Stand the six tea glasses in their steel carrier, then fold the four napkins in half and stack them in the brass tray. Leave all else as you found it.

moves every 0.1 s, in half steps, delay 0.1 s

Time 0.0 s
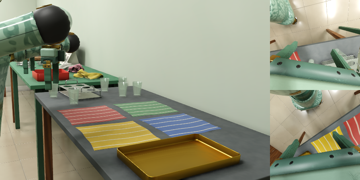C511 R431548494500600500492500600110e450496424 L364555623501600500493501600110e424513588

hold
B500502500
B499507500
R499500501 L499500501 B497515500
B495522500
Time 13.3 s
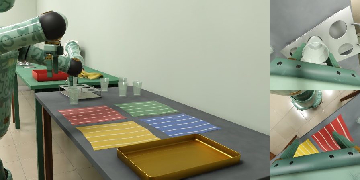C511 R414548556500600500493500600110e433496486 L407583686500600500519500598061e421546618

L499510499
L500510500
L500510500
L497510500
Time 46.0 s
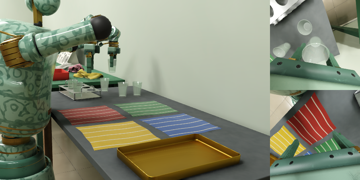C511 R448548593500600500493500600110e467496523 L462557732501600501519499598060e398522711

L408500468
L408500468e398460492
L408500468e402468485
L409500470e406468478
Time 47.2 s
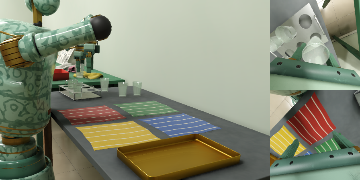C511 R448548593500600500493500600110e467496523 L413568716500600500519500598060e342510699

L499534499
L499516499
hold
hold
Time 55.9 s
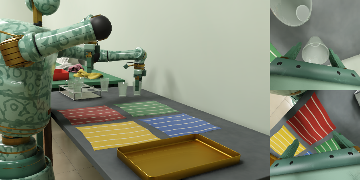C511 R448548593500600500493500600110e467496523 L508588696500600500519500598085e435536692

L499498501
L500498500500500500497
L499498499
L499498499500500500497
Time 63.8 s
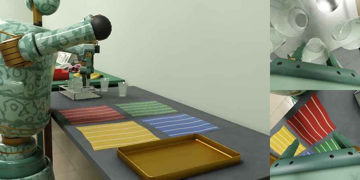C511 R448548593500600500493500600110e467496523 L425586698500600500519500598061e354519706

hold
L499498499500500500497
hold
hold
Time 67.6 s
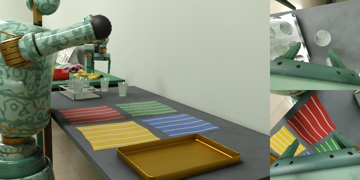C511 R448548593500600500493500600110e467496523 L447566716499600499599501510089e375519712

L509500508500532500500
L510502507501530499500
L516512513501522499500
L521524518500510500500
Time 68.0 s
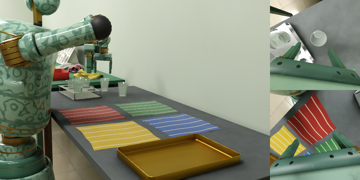C511 R448548593500600500493500600110e467496523 L449567718500600500599500486089e377519712

L514530514
L504528504
L497516500
hold
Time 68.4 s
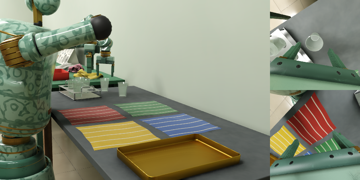C511 R448548593500600500493500600110e467496523 L452573721499600500598501481089e380520712

L500500500
hold
L499500499
L499510499
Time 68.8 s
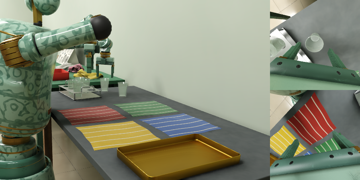C511 R448548593500600500493500600110e467496523 L452573721500600500598500481089e380520712

L499522499
L497538500
L496548499
L496546499
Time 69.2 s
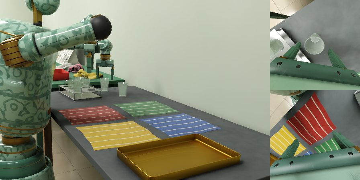C511 R448548593500600500493500600110e467496523 L452578721499600500598500481089e380520712

L496538499
L497528500
L499520499
L499510499
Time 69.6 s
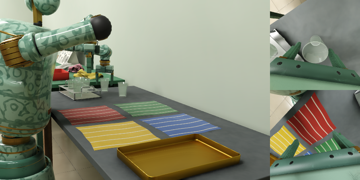C511 R448548593500600500493500600110e467496523 L452588721499600500598500481089e380520712

hold
hold
L500498500500500500497
hold
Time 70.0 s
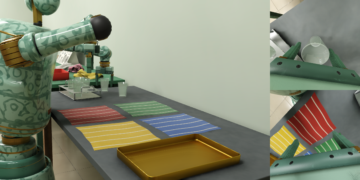C511 R448548593500600500493500600110e467496523 L452588721500600500598500481086e380520712

L499500499500500500497
hold
L500498500500500500497
L500498500
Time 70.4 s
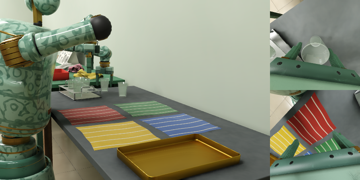C511 R448548593500600500493500600110e467496523 L452589720499600500598500481080e380520712

L500498500500500500497
hold
L499498499500500500497
L499500499
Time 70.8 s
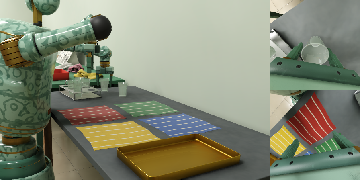C511 R448548593500600500493500600110e467496523 L452588721499600500598500481074e381520712

L500500500501500499497
hold
L497498500500500500497
hold
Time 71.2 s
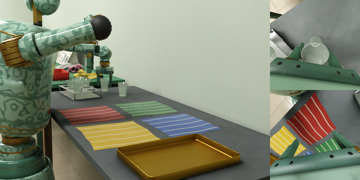C511 R448548593500600500493500600110e467496523 L452589721500600500598500481068e380520712

L500498500500500500497
hold
L500500500500500500497
L499500499
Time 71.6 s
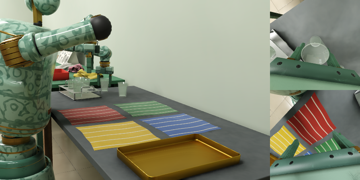C511 R448548593500600500493500600110e467496523 L452588721500600500598500481062e380520712

L499500499500500500497
hold
L500498500500500500497
L500498500500500500497
hold
L499498499500500500497
hold
L499496499
L500480500
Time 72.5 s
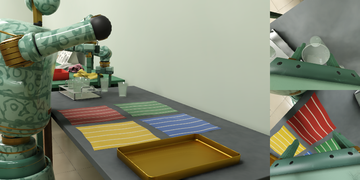C511 R448548593500600500493500600110e467496523 L452588720500600500598500481061e380520712

L500460500
L499436499e493502499
L500418500e496500499
L501410499e500498503
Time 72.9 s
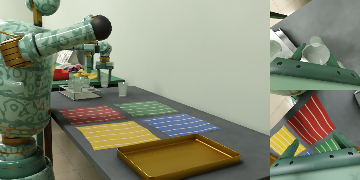C511 R448548593500600500493500600110e467496523 L451579721500600500598500481061e379520712

L499410499e503494503
L482418493e492496500
L463432489e476500499
L440460481
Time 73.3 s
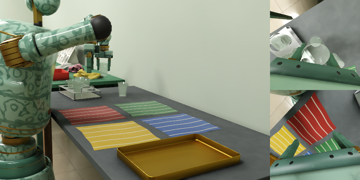C511 R448548593500600500493500600110e467496523 L449561720500600500598500481061e378520712

L422486477
L414498474
L412500472e415510478
L412498472e419512474
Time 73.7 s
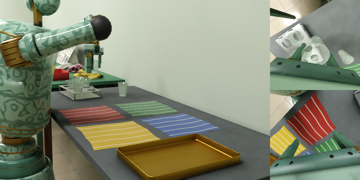C511 R448548593500600500493500600110e467496523 L433557715500600501598500481061e365520710

L412498472
L412500472
L412500472e416492454
L414500474
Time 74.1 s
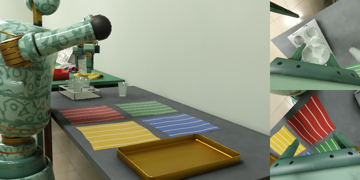C511 R448548593500600500493500600110e467496523 L414557710500600501598500481061e347522703

L415502472497500500500
L423520475
L438540481e446540447
L465554488e474552466
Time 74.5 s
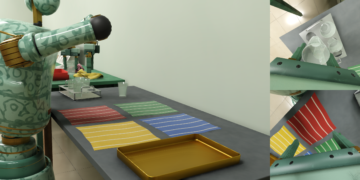C511 R448548593500600500493500600110e467496523 L396562704500600500598500481061e328526688

L489556494
L499546499
L499532499
L499516499
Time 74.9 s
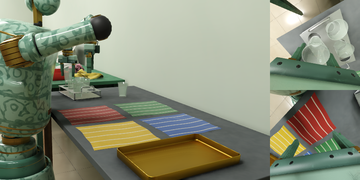C511 R448548593500600500493500600110e467496523 L395572704500600500598500481061e327535685

hold
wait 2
L497500500
L496504501
L494508503
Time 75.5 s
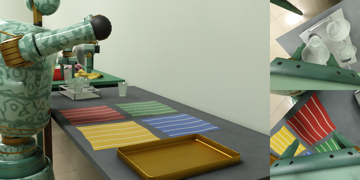C511 R448548593500600500493500600110e467496523 L395573704500600500598500481061e327535684

L494508503
L496508501
L497510500
L499510499500502500500
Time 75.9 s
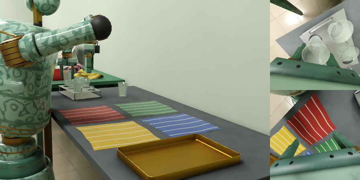C511 R448548593500600500493500600110e467496523 L394575704500600500598500481061e326538683

L500510500
L500510500e503518497
L499510499
L499510499
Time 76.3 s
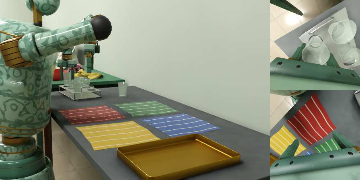C511 R448548593500600500493500600110e467496523 L394577704500600500598500481061e326540683

L500510500
L500510500
L500510500
L499510499
